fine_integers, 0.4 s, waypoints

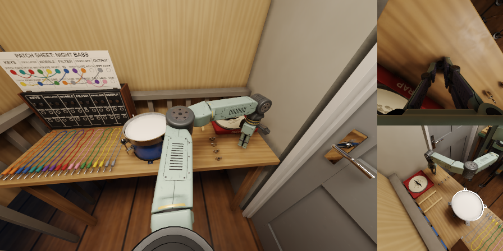R 616 -448 21, 0 0 -100, -57 82 0, 16. Head -16 39. Camera 238 -24 532, 75 -21 -63, -28 -96 0
61567,-44755,2063,-9321,29998,19,1633,-2795,6799

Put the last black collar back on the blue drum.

62157,-43408,6155,-9130,30065,7,1430,-2793,6799
